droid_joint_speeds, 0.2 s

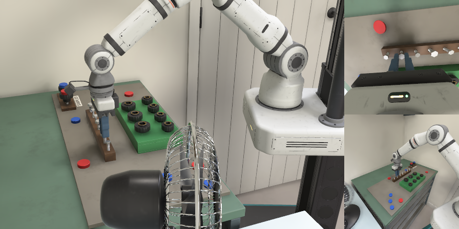R joints -23 44 84 0 52 1, 632 243 78, 0 1 -100, 37 -93 -1, 16. Torso joints 463. Camera 423 1285 658, 1 -89 -45, -100 -1 1

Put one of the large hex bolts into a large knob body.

[0.00, -0.05, -0.01, 0.00, 0.06, 0.00, 0.93, 0.000]
